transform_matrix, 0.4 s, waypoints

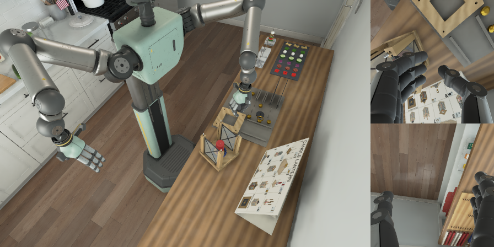R 201 -593 424, 1 0 -100, 91 41 1, 126, tips 0 -75 145, 23 74 147, 0 74 147, -23 74 147. L 506 124 248, -1 -9 -100, 59 81 -8, 18, tips 0 18 145, 23 -16 146, 0 -17 146, -23 -17 147. Base. Camera 810 -639 1188, -41 44 -80, 78 62 -6
right matrix: -0.408 0.913 0.007 0.201 0.913 0.408 0.000 -0.593 -0.003 0.006 -1.000 0.424; gripper: 0.126; thumb: 0.000 -0.075 0.145; index: 0.023 0.074 0.147; middle: 0.000 0.074 0.147; ring: -0.023 0.074 0.147
left matrix: -0.809 0.588 -0.011 0.506 0.586 0.805 -0.088 0.124 -0.043 -0.078 -0.996 0.248; gripper: 0.018; thumb: 0.000 0.018 0.145; index: 0.023 -0.016 0.146; middle: 0.000 -0.017 0.146; ring: -0.023 -0.017 0.147
base: 0.000 0.000 0.000

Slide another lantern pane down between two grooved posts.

right matrix: -0.408 0.913 0.006 0.201 0.913 0.408 -0.001 -0.593 -0.003 0.005 -1.000 0.424
left matrix: -0.624 0.781 -0.005 0.526 0.780 0.623 -0.052 0.271 -0.037 -0.037 -0.999 0.238; thumb: 0.000 0.019 0.145; index: 0.023 -0.017 0.146; ring: -0.023 -0.017 0.146
